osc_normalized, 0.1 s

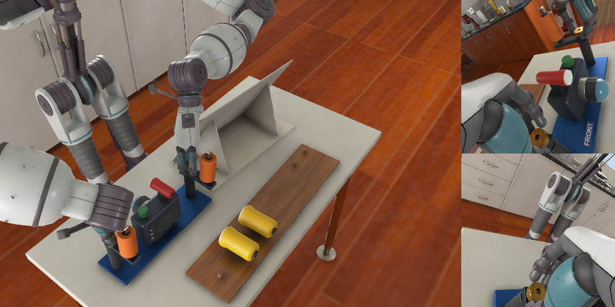R 479 -368 154, 0 0 -100, -86 51 0, 29, tips 21 33 153, 34 82 155, 9 83 154. L 479 -68 154, 0 0 -100, -70 72 0, 29, tips 21 -33 153, 34 -83 154, 9 -82 154. Base. Camera 1124 -718 1080, -43 57 -70, 80 60 0

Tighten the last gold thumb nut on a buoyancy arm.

[0.000, 0.000, 0.000, 0.000, 0.000, 0.000, 0.67, 0.000, -0.006, -0.002, 0.000, 0.000, 0.000, 0.000, -0.010, 0.000, 0.000, 0.000, 0.000, 0.000, -0.001, -0.014, 0.67, 0.000, 0.000, 0.000, 0.000, 0.000, 0.000, 0.000, 0.000, 0.000, 0.000, 0.000, 0.000]
